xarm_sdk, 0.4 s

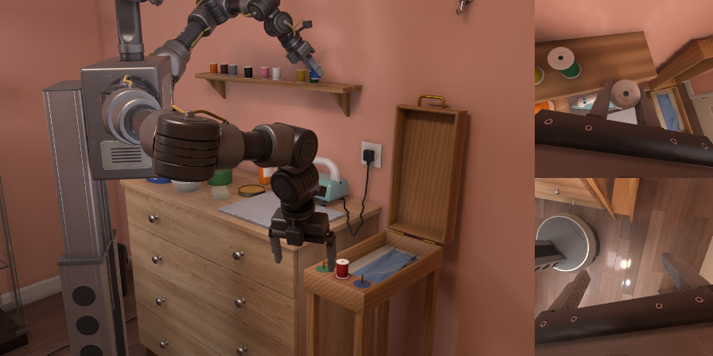R 441 -396 1007, 13 25 -96, 89 -45 0, 110. L 594 379 1330, 64 18 -75, 28 -96 0, 33. Base. Camera 288 -1469 1519, 7 96 -29, 100 -8 -2
right.set_servo_cartesian([441.3, -395.6, 1006.9, 180.0, -16.5, 63.1])
right.set_gripper_position(848)
left.set_servo_cartesian([594.4, 378.6, 1330.0, 179.9, -41.6, 16.3])
left.set_gripper_position(254)
base.move(0.0, 0.0, 0.0)

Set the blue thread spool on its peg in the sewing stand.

right.set_servo_cartesian([441.8, -395.5, 1006.7, 180.0, -16.5, 63.1])
left.set_servo_cartesian([582.7, 367.9, 1330.6, 179.9, -41.2, 16.3])
left.set_gripper_position(179)
base.move(0.1, 0.0, 0.0)
